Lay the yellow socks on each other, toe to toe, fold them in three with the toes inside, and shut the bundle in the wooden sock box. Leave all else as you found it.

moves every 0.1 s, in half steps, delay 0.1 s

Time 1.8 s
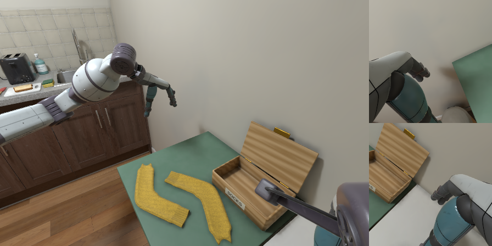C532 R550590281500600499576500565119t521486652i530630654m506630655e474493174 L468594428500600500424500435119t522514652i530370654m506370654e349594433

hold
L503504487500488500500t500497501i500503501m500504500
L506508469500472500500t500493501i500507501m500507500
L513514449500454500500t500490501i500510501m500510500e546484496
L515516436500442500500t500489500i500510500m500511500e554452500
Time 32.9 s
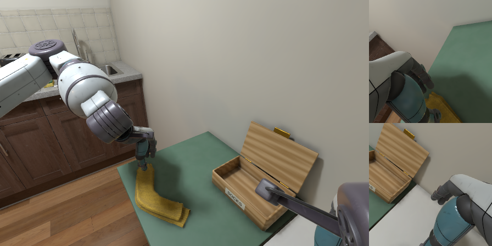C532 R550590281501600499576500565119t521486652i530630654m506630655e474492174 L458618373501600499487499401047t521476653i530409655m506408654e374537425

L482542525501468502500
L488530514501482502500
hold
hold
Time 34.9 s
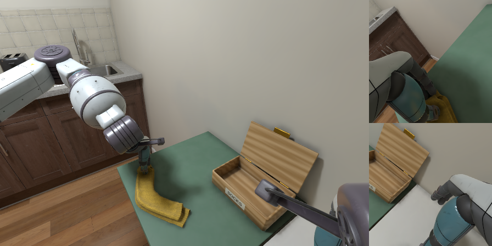C532 R549590281500600499576500565119t521486652i530630654m506630655e474493174 L454632380500600499512499401022t521469653i530427655m506426655e376543426

Li500506500m500505500
Li500506500m500505500
Li500507499m500505500
Li500506499m500505500
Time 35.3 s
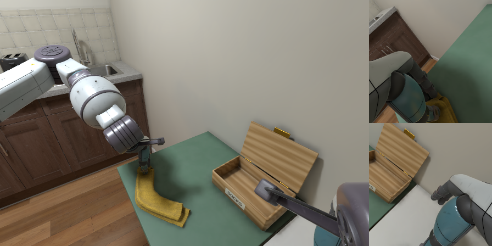C532 R549590281501600499576500565119t521486652i530630654m506630655e474493174 L454632381500600499512499401016t521470653i530434655m506432655e375543426

Lm500505500
Lt501491499i500504498m500502499
Lt502476495i499513495m501506497
Lt504463489i499521490m501509494
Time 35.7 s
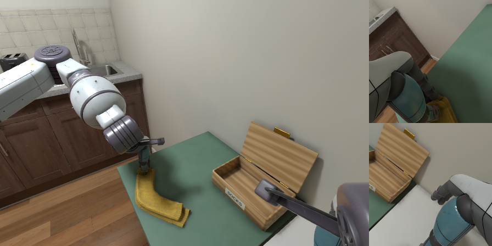C532 R549590281501600499576500565119t521486652i530630654m506630655e474493174 L454632381500600499512499401010t521469653i530440654m506438654e376543426

Lt504464487i498521489m501510494
Lt505466487m500509496
hold
Lt505466487m501509496
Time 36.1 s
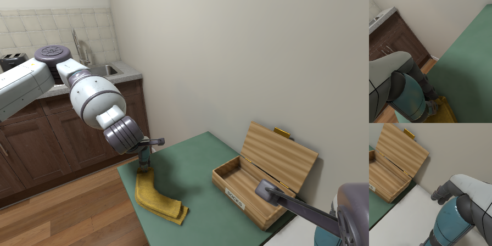C532 R549590281500600499576500565119t521486652i530630654m506630655e474493174 L454632381500600499512499401000t520460652i530442653m506443652e376543426

hold
Lt505466487
Lt505466486
L502500499504498502500
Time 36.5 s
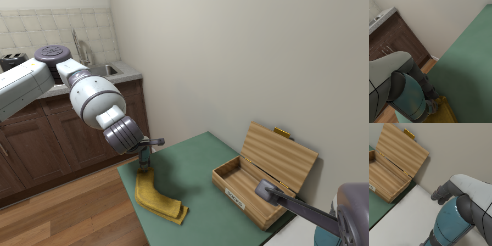C532 R549590281501600499576500565119t521486652i530630654m506630655e474493174 L454632381500600499512499401000t521459652i531441654m509442653e376543426

L504480486510494502500e534462478
L509460472515490503500e557428456
L514446460518488503500e570420444
L517450448521486504500e585418427
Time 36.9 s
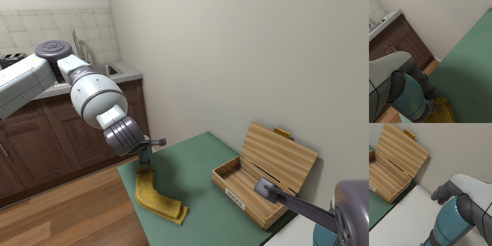C532 R550590282501600499576500565119t521486652i530630654m506630655e474493174 L454628379499600504516504401000t521459652i531441654m509442653e381536422

L521462437523482507500e608410398
L525474429525480508500e618416379
L528486423525480508500e618452382
L528498423523482510500e607492401
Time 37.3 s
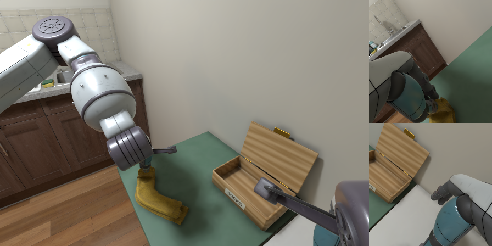C532 R549590281501600499576500565119t521486652i530630654m506630655e474492174 L458620367494598519527520406000t521458652i531441654m509442653e401519404

L524510432519484508500e595496401
L520520442516486507500e581456371
L518526449512488506500e568430342
L518526452511490504500e557436341
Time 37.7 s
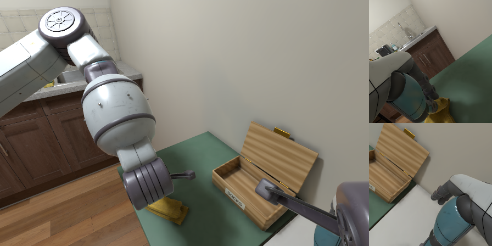C532 R550590282500600499576500565119t521486652i530630654m506630655e474492174 L462621354486594532535535413000t521458652i531441654m509442653e421515381

L515528457510492502500e548464361
L513524469508494504500e537484393
L507516484e520496442
L503504495500498500500
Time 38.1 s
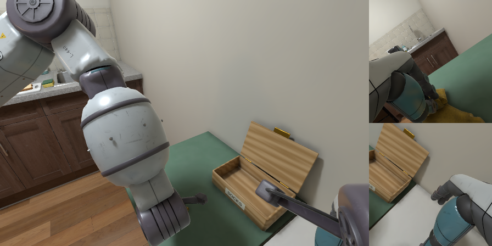C532 R550590281500600499576500565119t521486652i530630654m506630655e474493174 L465627346481590539539543419000t521458652i531441654m509442653e432506353

hold
hold
hold
Lt504473490i498516492m498506496
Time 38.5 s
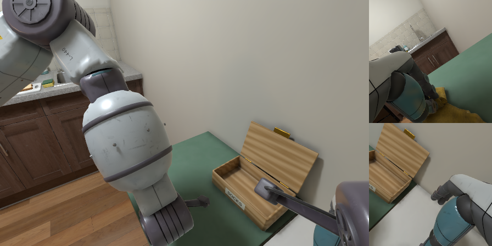C532 R549590281501600499576500565119t521486652i530630654m506630655e474493174 L466627345481590539540543419000t521458652i531441654m509442653e432506350

Lt502491497i499496499m497491500
Lt501509501i500480502m497475502
Lt501515502i501476501m499479501
Lt501519502i500476499m499482500
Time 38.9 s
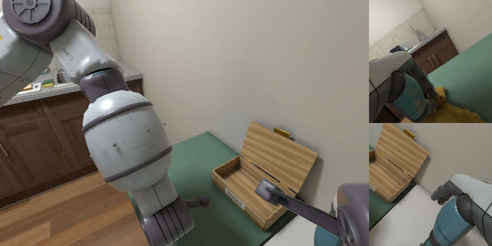C532 R550590281500600499576500565119t521486652i530630654m506630655e474493174 L466627345481590539540543419002t521456651i530434654m506432653e432506351

Lt500509501i500487499m500490500
Lt500502500i500496500
Lm500497501
hold
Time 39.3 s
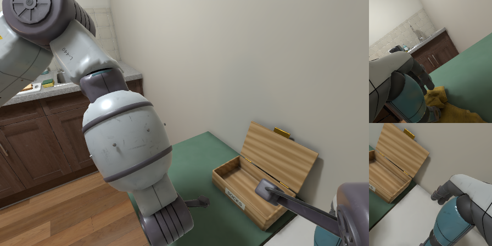C532 R550590281500600499576500565119t521486652i530630654m506630655e474493174 L466627345481590539540543419040t521472653i530412654m506413654e432506351

hold
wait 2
L504492492496500498500e494500515
L508480478488500494500e485498533
L511464473480500491500e471494559
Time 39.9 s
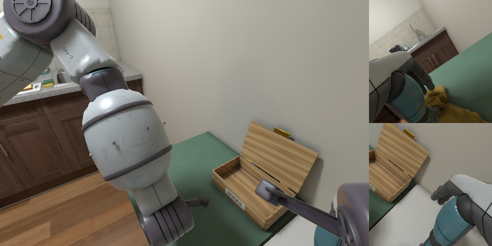C532 R550590281500600499576500565119t521486652i530630654m506630655e474493174 L466626344482591537540541418039t521471653i530413655m506412655e432506351

L513452474474502487500e458496585
L513452482466516486500e446514621
L515460490460538489500e433520634
L516476497462558492500e430522623
